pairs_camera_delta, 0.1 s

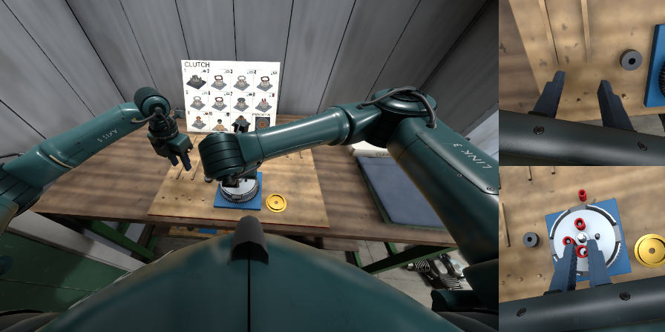R -35 18 465, 4 15 99, 100 6 -5, 15. L -221 -6 540, 1 66 75, 91 30 -27, 42. Base. Head 0 49. Camera 500, 0 -66 -75

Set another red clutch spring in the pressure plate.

R: position x=+0 y=+2 z=+2 rotation rx=-0.2 ry=-0.1 rz=+0.0 grip=-5 | L: position x=+0 y=+1 z=+1 rotation rx=-0.1 ry=+0.0 rz=+0.1 | base forward=+0 left=+0 turn_left=+0.0 | head pan=+0.1 tilt=+0.0
